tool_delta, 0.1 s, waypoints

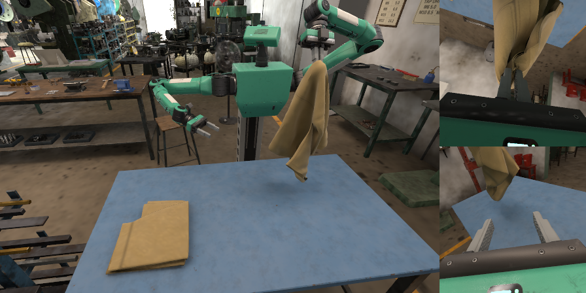R -42 513 941, 83 23 -50, -51 0 -86, 68. L 359 179 834, -3 78 -62, 98 14 14, 7. Base. Camera 1564, -1 54 84, 100 1 0

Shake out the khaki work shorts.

R503500526498501501497 L493487511499504472499 B500500500
